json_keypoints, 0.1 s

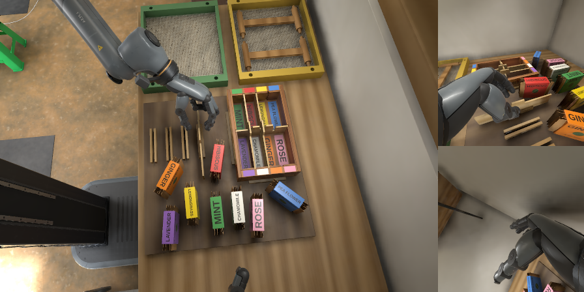R 530 -241 335, 75 66 0, 64 -72 -26, 96, tips 17 -13 122, 29 106 124, 6 107 125, -18 107 121. L 445 137 91, -1 -57 -82, -100 0 2, 32, tips 16 -23 123, 26 -72 124, 6 -71 125, -13 -40 66. Camera 471 -152 722, 3 34 -94, 99 -10 0
{"right": {"points": [440.4, -320.6, 334.9, 493.2, -199.2, 350.4, 567.5, -283.1, 320.5], "thumb": [16.8, -12.7, 121.9], "index": [29.1, 105.9, 123.5], "middle": [5.6, 107.0, 124.6], "ring": [-18.0, 106.8, 121.1]}, "left": {"points": [446.5, 205.5, 189.5, 418.9, 136.7, 91.7, 470.7, 136.5, 90.9], "thumb": [16.4, -22.9, 123.5], "index": [25.8, -71.5, 124.4], "middle": [5.6, -71.0, 124.6], "ring": [-13.1, -40.1, 66.3]}}

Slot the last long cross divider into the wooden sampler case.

{"right": {"points": [440.3, -320.7, 335.0, 493.1, -199.3, 350.6, 567.4, -283.2, 320.7]}, "left": {"points": [445.6, 205.2, 175.4, 422.3, 136.4, 77.5, 465.5, 136.3, 76.9], "thumb": [16.4, -27.5, 123.5], "index": [25.8, -67.9, 124.4], "middle": [5.6, -66.6, 124.6], "ring": [-13.2, -39.8, 66.2]}}
